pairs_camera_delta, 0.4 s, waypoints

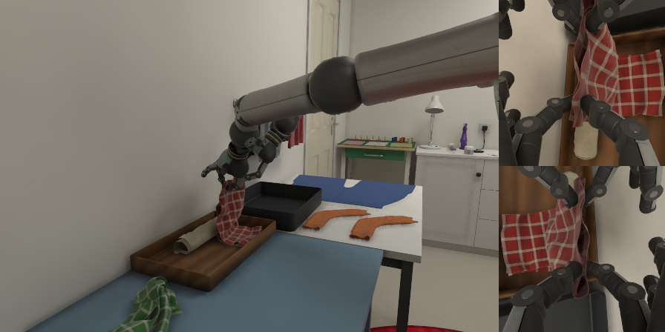R -23 34 1147, -63 77 -5, -76 -60 26, 0, tips 0 -8 146, 23 77 145, 0 9 148, -23 78 145. L -68 59 1070, -23 62 75, 76 60 -26, 0, tips 0 7 146, 23 -78 145, 0 -10 148, -23 -78 145. Camera 448, 0 -98 -19

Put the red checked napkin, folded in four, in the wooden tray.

R: position x=-22 y=+29 z=+16 rotation rx=+2.8 ry=-0.9 rz=+5.7 thumb thumb_x=+0 thumb_y=+13 thumb_z=-6 index index_x=+0 index_y=+0 index_z=+0 middle middle_x=+0 middle_y=-22 middle_z=-11 ring ring_x=+0 ring_y=+0 ring_z=+0 | L: position x=-22 y=+28 z=+16 rotation rx=+2.9 ry=-1.3 rz=+5.6 thumb thumb_x=+0 thumb_y=-13 thumb_z=-6 index index_x=+0 index_y=+0 index_z=+0 middle middle_x=+0 middle_y=+20 middle_z=-9 ring ring_x=+0 ring_y=+0 ring_z=+0
